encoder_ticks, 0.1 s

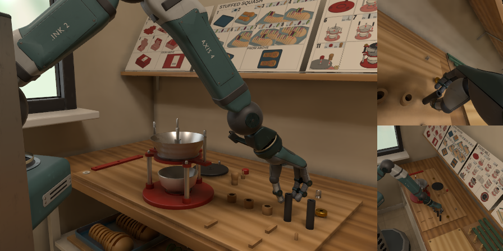R joints 72 40 106 -7 0, 260 -572 75, 2 -7 -100, 31 -95 7, 24, tips 15 27 124, 24 66 126, 6 66 125. Torso joints 650. Base. Camera -472 -366 382, 98 4 -18, 4 -100 0
2868,2507,3249,1970,2046,24,15,27,124,24,66,126,6,66,125,650,0,0,2048

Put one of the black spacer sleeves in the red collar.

2869,2507,3249,1970,2045,18,15,29,124,24,61,125,6,61,125,650,0,0,2048
